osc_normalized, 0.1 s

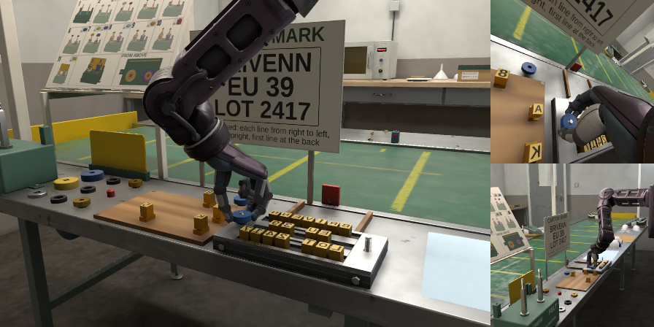R 417 -98 30, 1 1 -100, 80 -61 0, 21, tips 13 21 104, 20 54 105, 5 56 105, -8 35 48, -18 35 43. Base. Camera -54 -371 242, 84 48 -24, 49 -87 -1

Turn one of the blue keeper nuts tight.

[0.003, 0.000, -0.003, 0.004, -0.003, -0.324, 0.83, 0.000, 0.000, 0.000, 0.000, 0.000, 0.000, 0.000, 0.000, 0.000, 0.000, 0.000, 0.000, 0.000, 0.000, 0.000, 0.000, 0.000, 0.000]
